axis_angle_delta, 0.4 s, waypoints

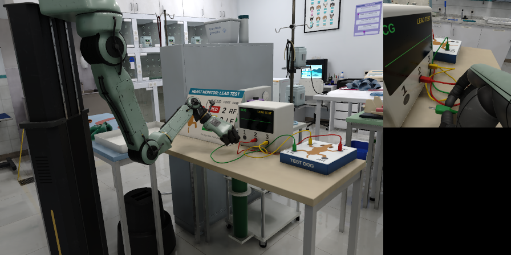R 508 357 42, 40 32 -86, 65 -76 2, 1, tips 22 42 128, 24 68 131, 8 54 76, -13 51 67. Base. Camera 447 -919 436, -10 97 -24, 99 9 -6

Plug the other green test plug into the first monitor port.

position: 1.0 0.1 0.1; rotation: -0.16 0.00 -0.99 2.3; gripper: 0.0; thumb: 0.4 1.9 -1.1; index: 0.4 -2.0 -1.3; middle: 0.0 0.0 0.0; ring: 0.0 0.0 0.0
base: 0.0 0.0 0.0
